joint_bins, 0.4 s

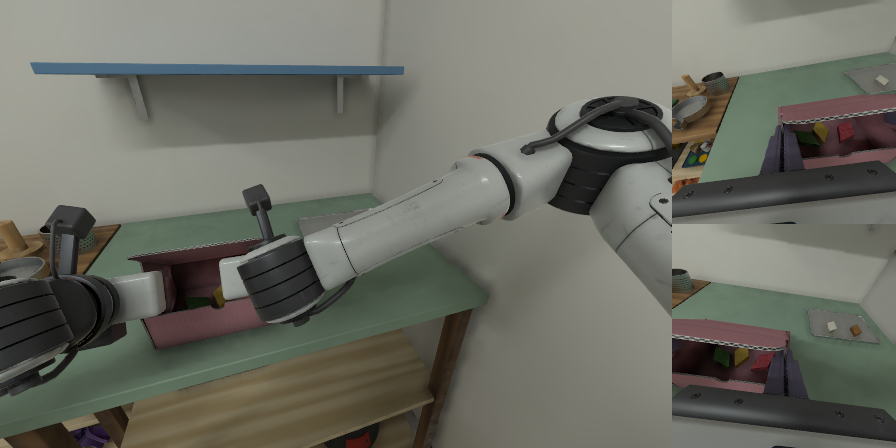R joints 113 19 -109 114 -134 79 105, 573 -39 103, 84 0 -53, 0 -100 0, 3. L joints 77 44 -72 125 -149 88 74, 572 155 103, 85 0 -53, 0 -100 0, 3. Torso joints 199. Base. Head -17 28. Camera 156 -26 397, 85 -26 -47, -29 -96 0

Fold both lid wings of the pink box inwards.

128 128 128 129 126 128 129 9 128 129 128 129 126 128 128 35 128 128 128 128 128 128
